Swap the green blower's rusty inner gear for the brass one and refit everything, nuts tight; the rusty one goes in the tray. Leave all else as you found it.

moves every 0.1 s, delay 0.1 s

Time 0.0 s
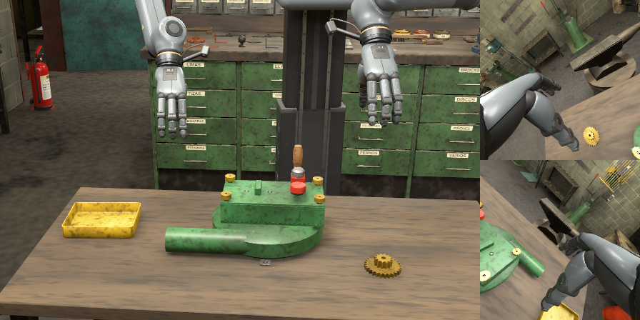C522 R460614592500600500508500400096t517487622i529606624m506607625r482607621e431502672 L566592551499600500491500600096t517513622i529394624m506393625r482393621e642537620

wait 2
Lr501511502
Lr504542495
Lr505563468
Lr504552450
Lr501525456
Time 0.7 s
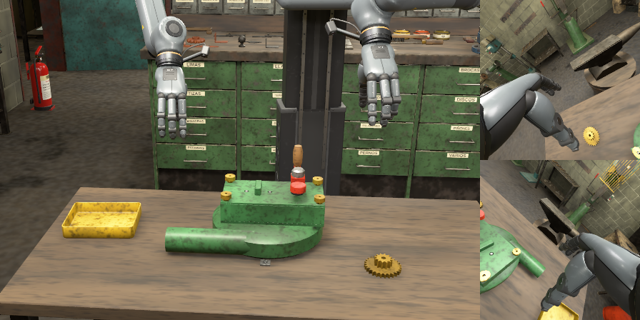C522 R460614592500600500508500400096t517487622i529606624m506607625r482607621e431502672 L566592551499600500491500600096t517513622i529394624m506393625r487449604e642537620

Lr500505478
Lr500501493
Lr500499495
hold
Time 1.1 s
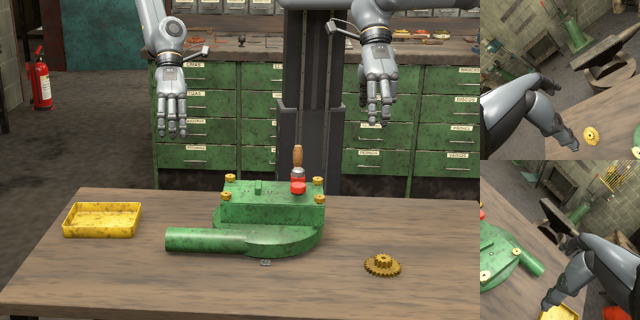C522 R460614593500600500508500400096t517487622i529606624m506607625r482607621e431502672 L566592551499600500491500600096t517513622i529394624m506393625r487461570e642537620

Rr501490501
Rr504458495
Rr505437468
Rr504448448
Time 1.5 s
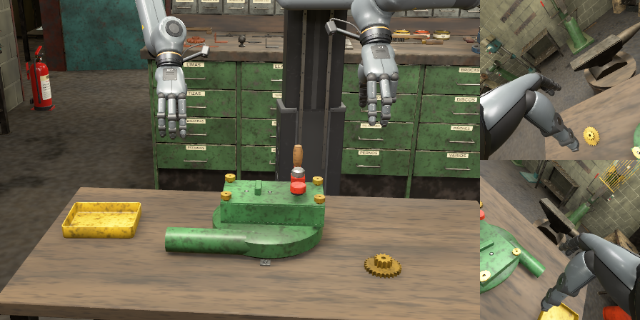C522 R460614593500600500508500400096t517487622i529606624m506607625r485578620e431502672 L566592551499600500491500600096t517513622i529394624m506393625r487460567e642537620

Rr501476454
Rr500496476
Rr500500492
hold
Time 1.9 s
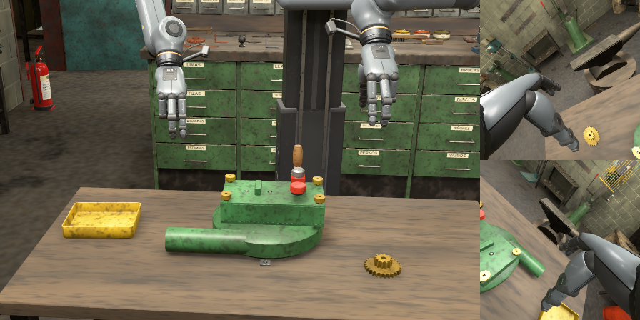C522 R460614593500600500508500400096t517487622i529606624m506607625r487540569e431502672 L566592551499600500491500600096t517513622i529394624m506393625r487460567e642537620

B496500494
B485500480
R499499502 L499499502 B471501462
B460502446
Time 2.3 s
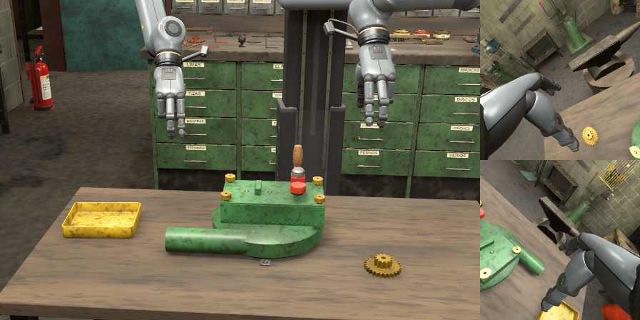C522 R457615598500600501505501400096t517487622i529606623m506607625r487540567e430502685 L561593553499600501494499600096t517513622i529394623m506393625r487460567e638537622

R497498510 L496494510 B454503438
R498498509 L497495509 B453503438
L500498504 B458502446
B467501460
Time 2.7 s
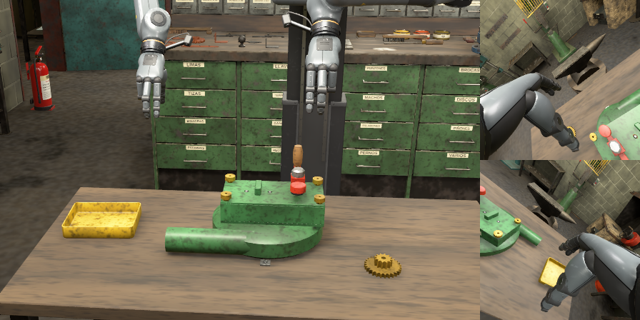C522 R438614642500600500486500401096t517487622i529606623m506607625r487540567e429502729 L532591578500600499513501599096t517513622i529394623m506393625r487460567e621537628

B481501479
R503501490 L504505490
L502504492
hold
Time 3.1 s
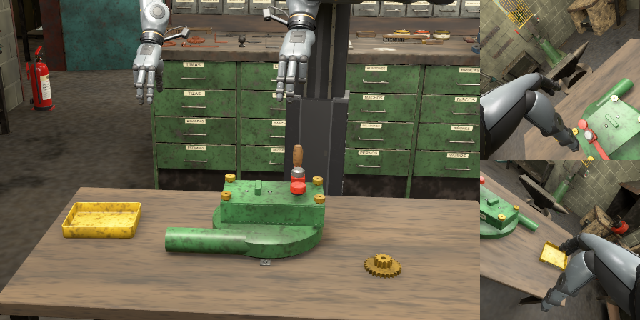C522 R436614654500600500480500402096t517487622i529606623m506607625r487540567e430502738 L526592586499600499519501598096t517513622i529394623m506393625r487460567e619537631

hold
hold
hold
hold
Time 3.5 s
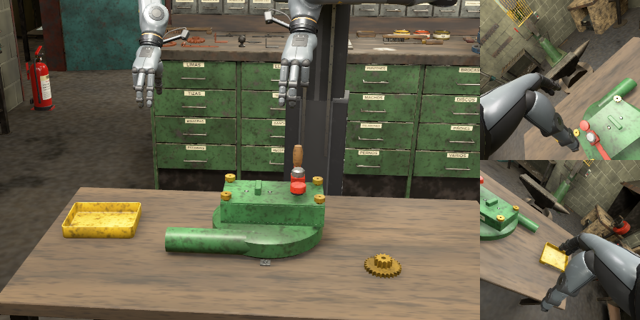C522 R436614653500600500481500402096t517487622i529606623m506607625r487540567e430502738 L526592585499600500518500598096t517513622i529394623m506393625r487460567e619537631

hold
hold
hold
hold
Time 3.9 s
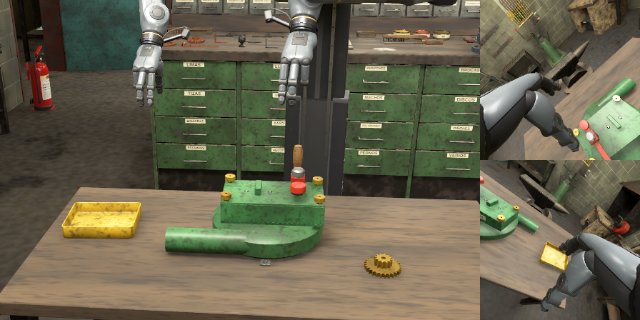C522 R436614653500600500481500402096t517487622i529606623m506607625r487540567e430502738 L526592585499600500518500598096t517513622i529394623m506393625r487460567e619537631

L500499504501500501500
L499500506503499503500
L499502507505498505500e504501501
L498502510507497507500e506500501
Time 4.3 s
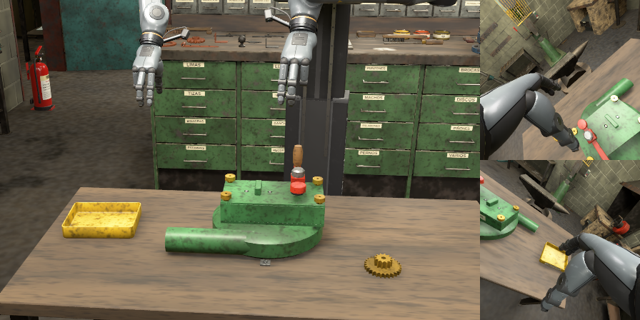C522 R436614654500600500481500402096t517487622i529606623m506607625r487540567e430502738 L526592587496600503518498598096t517513622i529394623m506393625r487460567e620537631

L496502514509497509500e508501502
L495501518512496511500e510502503
L495499521514494513500e512502503
L495497524516492515500e514503504
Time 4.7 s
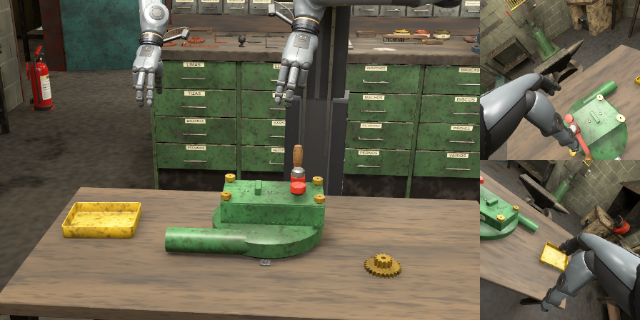C522 R436614653500600500481500402096t517487622i529606623m506607625r487540567e430502738 L523593594481597517513485598096t517513622i529394623m506393625r487460567e624538632

L494493525519491517500e515503505
L493489526522490518500e516503506
L494486526524488519500e518503507
L494481525526486520500e519503508
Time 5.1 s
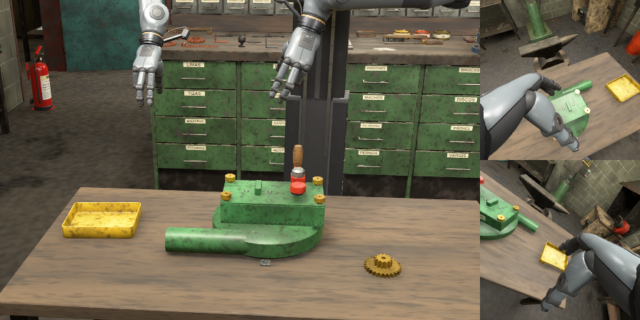C522 R436614653500600500481500402096t517487622i529606623m506607625r487540567e430502738 L519588606453580538506460591096t517513622i529394623m506393625r487460567e631539635

L495475523528484520500e520503509
L497470520531482520500e521502510
L499465514533480520500e522502511
L502462508536479520500e522501512
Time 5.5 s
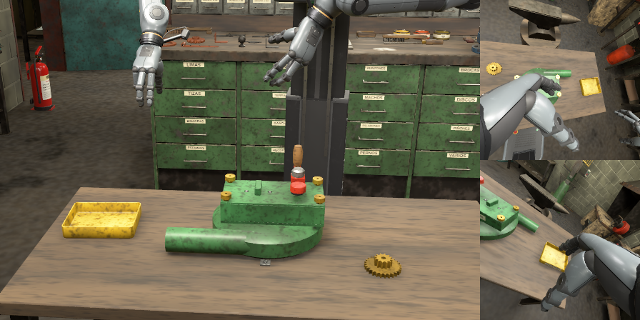C522 R436614653500600500481500402096t517487622i529606623m506607625r487540567e430502738 L516575615422540548503426567096t517513622i529394623m506393625r487460567e640540639

L505460501538477520500e523501513
L509459493540476520500e523500514
L513461486542475519500e523499515
L518465479544475518500e522498516
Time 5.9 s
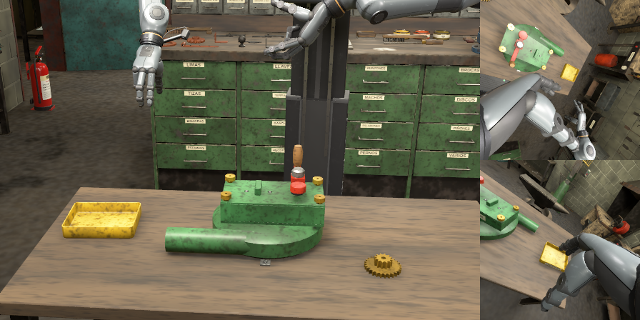C522 R436614653500600500481500402096t517487622i529606623m506607625r487540567e430502738 L518556613404490525515403519096t517513622i529394623m506393625r487460567e650539645

L522470473546474517500e522498517
L526475468546474516500e521496517
L529480463546473516500e519496517
L530484459545473517500e516497515
